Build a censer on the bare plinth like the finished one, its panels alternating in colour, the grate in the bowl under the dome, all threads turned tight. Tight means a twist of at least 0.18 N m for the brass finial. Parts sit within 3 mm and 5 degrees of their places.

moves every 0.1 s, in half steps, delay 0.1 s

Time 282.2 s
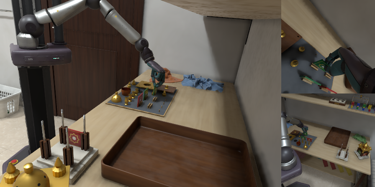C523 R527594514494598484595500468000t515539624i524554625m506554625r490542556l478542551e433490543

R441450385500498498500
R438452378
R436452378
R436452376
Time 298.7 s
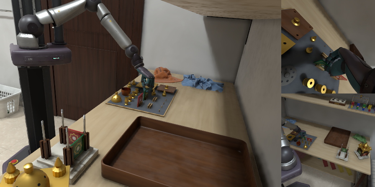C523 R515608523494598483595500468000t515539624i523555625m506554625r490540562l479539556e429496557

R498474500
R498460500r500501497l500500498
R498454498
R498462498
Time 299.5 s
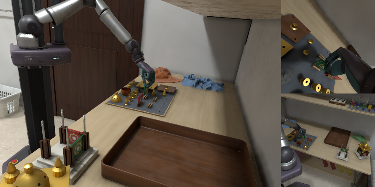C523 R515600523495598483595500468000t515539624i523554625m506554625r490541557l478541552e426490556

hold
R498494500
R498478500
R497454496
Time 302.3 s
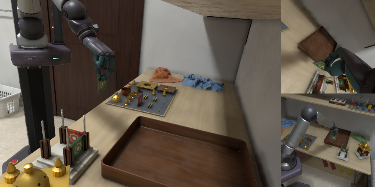C523 R467559413497599484596498472000t514538624i524553625m506554625r489543556l478542551e381459470

R402476393
R400478395500498498500
R399484399500498498500
R402492407
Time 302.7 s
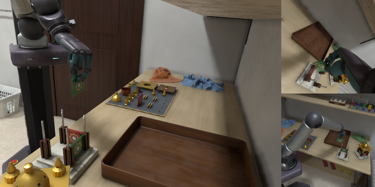C523 R453556398498599483596497473000t514538624i524553625m506554625r489543556l478542551e371461463

R418512425500498498500
R440534446
R465554469t501508497i499497499
R482566486
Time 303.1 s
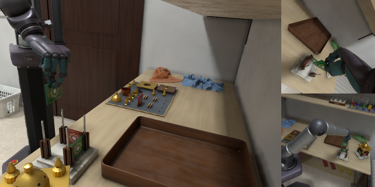C523 R440558386499599483596496474000t514538624i524553625m506554625r489543556l478542551e361466456

R493574497
R496576501
R498576502
R498574502
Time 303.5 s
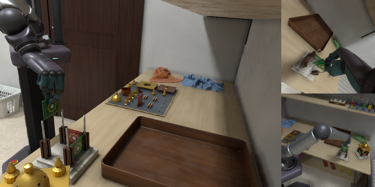C523 R439570384499599483596497474000t514539624i524554625m506554625r489543556l478542551e359472451

R498568502
R500560502
R500540502
hold
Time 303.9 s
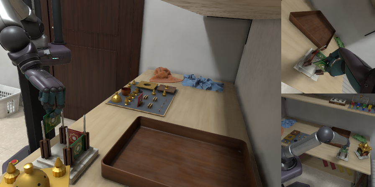C523 R439582384499599483596497474000t514539624i524554625m506554625r489543556l478542551e360478445

hold
hold
R498498502
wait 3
R499498504
hold
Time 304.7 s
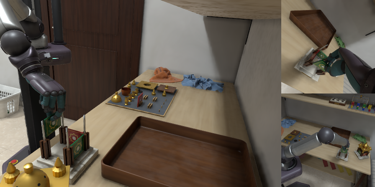C523 R439583384499599483596497474000t514539624i524554625m506554625r489543556l478542551e360479444

hold
R500498502
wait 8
R498498502498504500500
R498496502496508499500
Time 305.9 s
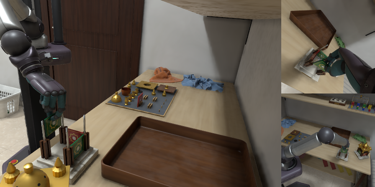C523 R439583385499599483596497474000t514539624i524554625m506554625r489543556l478542551e360479444

R500496502493510497500
R498498500493510497500
R498498500
hold
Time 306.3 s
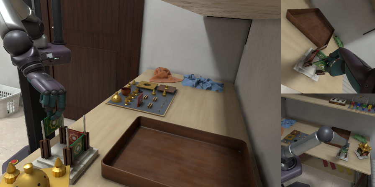C523 R439583384499598480595494469000t514539624i524554625m506554625r489543556l478542551e361477446

hold
R500498502500502500500
hold
hold
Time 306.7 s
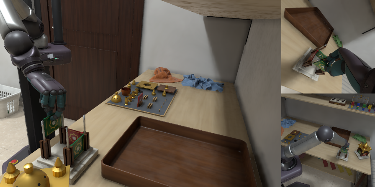C523 R439583384499598480595494468000t514539624i524554625m506554625r489543556l478542551e361477446

Rt501507498i499496498
hold
hold
hold
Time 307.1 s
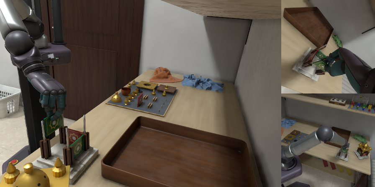C523 R439583384499598480594494467000t514538624i524553625m506554625r489543556l478542551e362477446

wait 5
R500502502496500503500
R500504502497500505500
R500508502
R498510502498502502500
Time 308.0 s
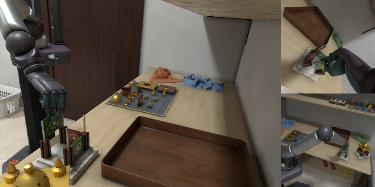C523 R439584384498598479594495467000t514538624i524553625m506554625r489543556l478542551e363477446

R498510502
R498512502
R498512502
R498510502
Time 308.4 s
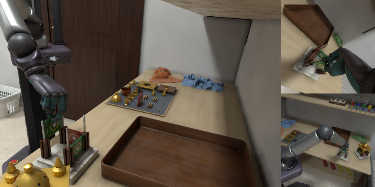C523 R439586385497598478594496467000t514538624i524553625m506554625r489543556l478542551e364477446

hold
hold
hold
R498508500
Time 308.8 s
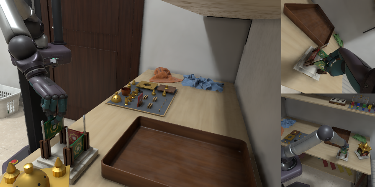C523 R439587385497598478594496467000t514538624i524553625m506554625r489543556l478542551e364478445

R498520500
R498536500500498500500
R498546502500496500500
R498552502
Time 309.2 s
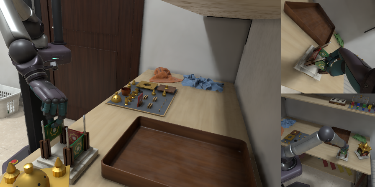C523 R439592384497598478594496467000t514538624i524553625m506554625r489543556l478542551e364481443

R498554502500496500500
R498544502
R498530502
R498516502
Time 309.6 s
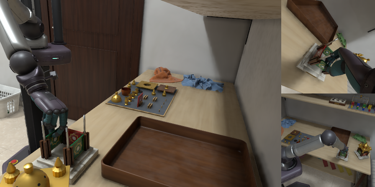C523 R439600385497598479595496469000t514538624i524553625m506554625r489543556l478542551e364487439

hold
hold
hold
R498498502t500508498m500495498
hold
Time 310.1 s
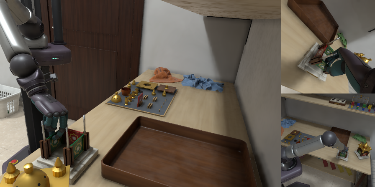C523 R439601385497598478595496469000t514538624i524553625m506554625r489543556l478542551e364488439

hold
Rt500504499i499498500m500498499
Rt500500499i500499500m499500500
Rt500498500i500502500m500502500
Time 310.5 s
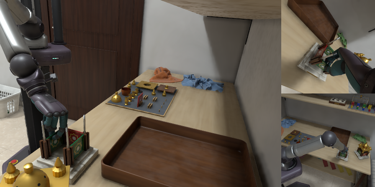C523 R439601385497598478595496469001t514538624i523554625m506554625r489543556l478542551e363488439

Rt500496500i500504500m500504500
Rt500494500i500507500m500508500r500499502l500499501
Rt501495500i500506500m500507500r501497503l500500503
Rr500498506l500499503
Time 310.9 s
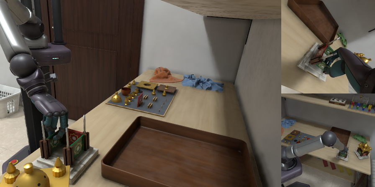C523 R439601385497598478595496469011t514533624i523559625m506559625r490542557l478541552e363488439

Ri500502500r500499504l501498506
hold
Rr500501504l500500503
Rl500500502
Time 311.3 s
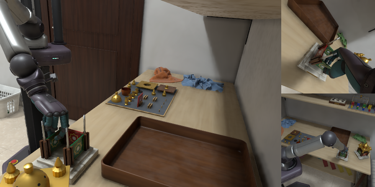C523 R439601385497598478595496469016t515531624i523562625m506562625r490540562l478539558e363488439

Rr500500502
Rr500500502
Rl501500501
R498494502r500499501
R498476502
R500448502
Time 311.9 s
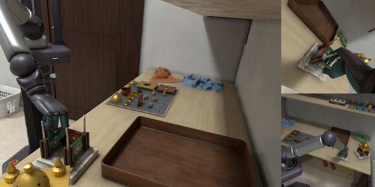C523 R439601385497598478595496469016t515531624i523562625m506562625r490541566l479539560e363488439

R500412500
R500384500
R500364502
R503360508
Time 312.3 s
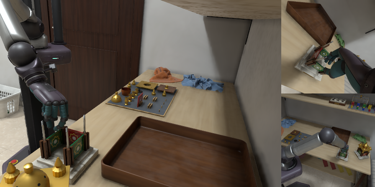C523 R439589385497598478595496469016t515531624i523562625m506562625r490540566l479539560e363480444

R520376525
R539404547
R563448576502500502500
R580488594
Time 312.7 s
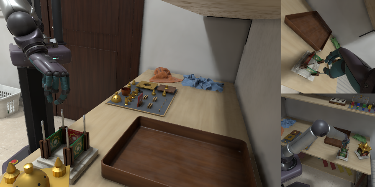C523 R443567389497598478595496469016t515531624i523562625m506562625r490540566l479539560e366466457

R588514607502500502500
R589526610502500502500
R587530615
R583532615502500502500
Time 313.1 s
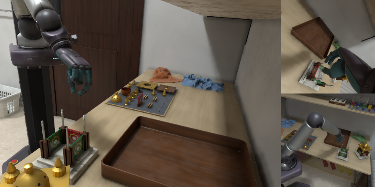C523 R457569406496598480595497469016t515531624i523562625m506562625r490540566l479539560e380462465

R582530618
R578530618504500501500
R576530620
R574530621
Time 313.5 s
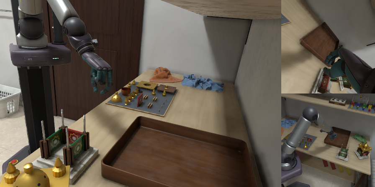C523 R471574425495598482595499469016t515531624i523562625m506562625r490540566l479539560e396461476

R572530623
R569530625
R565532628502500500500
R563530628
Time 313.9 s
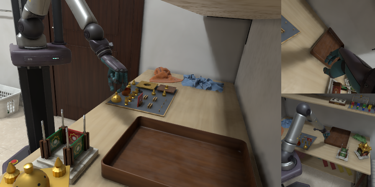C523 R483580445495598482595499469016t515531624i523562625m506562625r490540566l479539560e410462492

R563530628
R561530631
R559530631
R556530633
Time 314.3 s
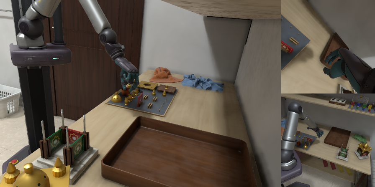C523 R493585464495598483595499468016t515531624i523562625m506562625r490540566l479539560e418466507

R554530634500500500500
R549530632
R543532619
R535538600
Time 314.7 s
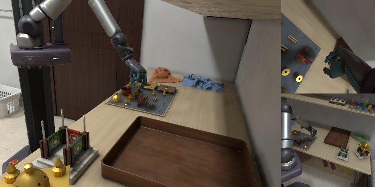C523 R503591488495598483595500468016t515531624i523562625m506562625r490540566l479539560e426476534

R522544568
R511546537
R502534514
hold
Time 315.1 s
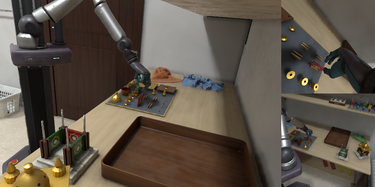C523 R507597499495598483595500468016t515531624i523562625m506562625r490540566l479539560e428482542

hold
hold
hold
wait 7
R496510499
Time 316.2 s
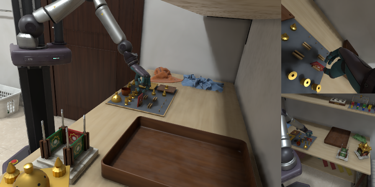C523 R507599499495598483595500468016t515531624i523562625m506562625r490540566l479539560e429483542

R496520499500500502500
R496532499
R498534500
R498534500
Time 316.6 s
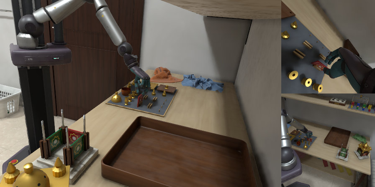C523 R507603499494598483595501468016t515531624i523562625m506562625r490540566l479539560e430485541

R498530500
R498518500
hold
hold
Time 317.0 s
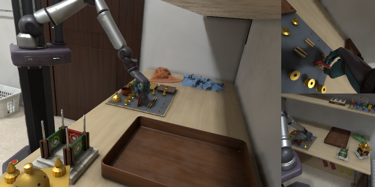C523 R507608499494598483595501468016t515531624i523562625m506562625r490540566l479539560e433489541

hold
Rt500504500i500496500m500495500
hold
Rt500504500i500496500
Rt500504500i500496500m500495500
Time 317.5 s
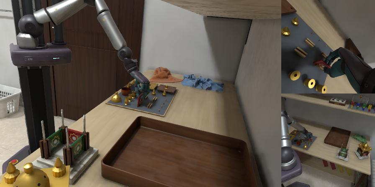C523 R507608499494598483595501468009t515534624i524558625m506558625r490540566l479539560e433489541

Rt500504500i500496500m500495500
Rt500504500i500496500m500495500
Rt500504500i500495500m500495500
Rt500501499i500498500m500499499
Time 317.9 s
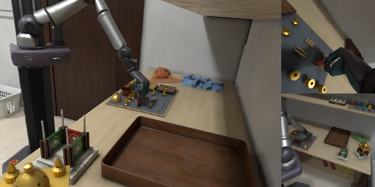C523 R507608499494598483595501468002t515537625i524555625m506554626r490540566l479539560e433489541

Rt500505498i499499499m500498498l500500499
Rt501510496i499498498m500496497r500500497l500500497
Rt501511497l501500497
Ri499496499r500500497
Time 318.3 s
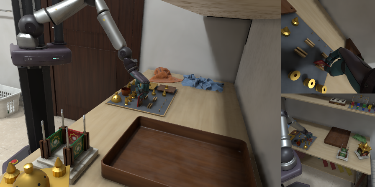C523 R507608499494598483595501468000t515539624i523554625m506554625r490540563l479540557e433489541

R498490500t501509497r500500497l501501498
R498476500l500500498
R498462500i499496498r500500497l500500498
R496456501r500501497l500500498
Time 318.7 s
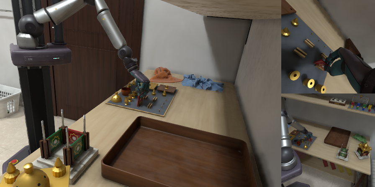C523 R507606499494598483595501468000t515539624i523554625m506554625r490540561l479540555e432488541

R496462501
Rr500501498l500501498
R498488498
Rt500508498r500501498l500501498
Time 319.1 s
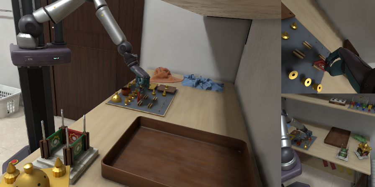C523 R507600499494598483595501468000t515539624i523554625m506554625r490541558l478541553e429484542

hold
hold
R495478495t501508497r500501499l500501499
R490458485
